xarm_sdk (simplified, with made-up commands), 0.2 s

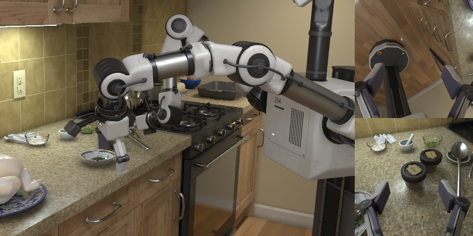R 485 -529 107, 47 -81 -34, -86 -50 0, 82. L 704 145 201, -10 -37 -92, 21 -91 35, 92. Camera 966 1229 554, -35 -91 -22, -93 35 4
right.set_servo_cartesian([485.0, -528.7, 107.1, -179.9, -70.1, -60.0])
right.set_gripper_position(724)
left.set_servo_cartesian([704.4, 144.8, 200.8, 159.4, 9.7, 9.2])
left.set_gripper_position(816)

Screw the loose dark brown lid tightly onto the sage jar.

finish()
